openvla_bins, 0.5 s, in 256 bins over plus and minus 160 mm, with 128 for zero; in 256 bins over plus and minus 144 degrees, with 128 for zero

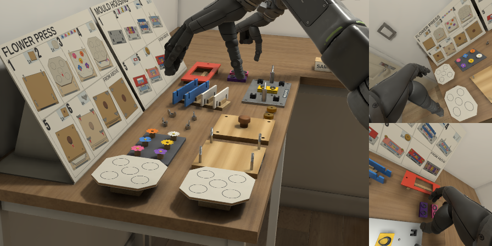R 183 -208 1763, -3 93 37, -84 -22 50, 66, tips 15 6 124, 23 87 125, 6 87 125, -10 40 66, -21 39 59. L 38 -93 1005, -3 93 37, 97 11 -21, 96, tips 15 12 123, 21 -106 124, 4 -106 125, -13 -107 122, -28 -104 102. Base. Camera 1340, 3 -93 -37

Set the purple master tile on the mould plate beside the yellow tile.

116 146 158 128 112 122 175 128 128 128 128 128 128 128 128 128 128 128 128 128 128 128 128 128 128 128 128 128 255 128 128 128 128 128 128 128 128 128 128 128 128 128 128 128 128 128 128
